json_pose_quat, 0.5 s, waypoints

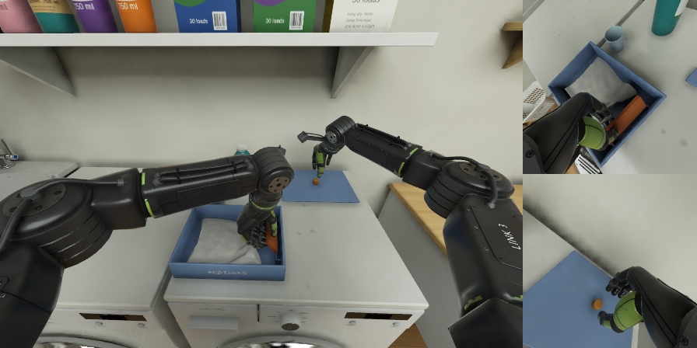R 653 -427 928, -2 -1 -100, 95 -33 -2, 40, tips 15 19 124, 21 74 125, 4 74 125, -12 75 121, -28 76 109. L 429 -152 930, -13 -43 -89, -53 -73 43, 4, tips 15 -36 124, 20 -58 125, 4 -54 125, -12 -50 122, -27 -52 109. Base. Camera 109 -30 1339, 79 -25 -56, -31 -95 0
{"right": {"position": [0.653, -0.427, 0.928], "rotation": [0.003, -0.814, -0.581, 0.010], "gripper": 0.040, "thumb": [0.015, 0.019, 0.124], "index": [0.021, 0.074, 0.125], "middle": [0.004, 0.074, 0.125], "ring": [-0.012, 0.075, 0.121], "little": [-0.028, 0.076, 0.109]}, "left": {"position": [0.429, -0.152, 0.930], "rotation": [0.231, 0.930, -0.287, -0.001], "gripper": 0.004, "thumb": [0.015, -0.036, 0.124], "index": [0.020, -0.058, 0.125], "middle": [0.004, -0.054, 0.125], "ring": [-0.012, -0.050, 0.122], "little": [-0.027, -0.052, 0.109]}, "base": [0.000, 0.000, 0.000]}

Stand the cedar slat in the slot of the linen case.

{"right": {"position": [0.656, -0.434, 0.919], "rotation": [-0.002, -0.814, -0.581, 0.008], "ring": [-0.012, 0.074, 0.121]}, "left": {"position": [0.427, -0.155, 0.925], "rotation": [0.230, 0.930, -0.287, -0.001], "gripper": 0.000, "thumb": [0.015, -0.049, 0.119], "index": [0.021, -0.051, 0.123], "middle": [0.004, -0.049, 0.123], "ring": [-0.012, -0.048, 0.121]}}
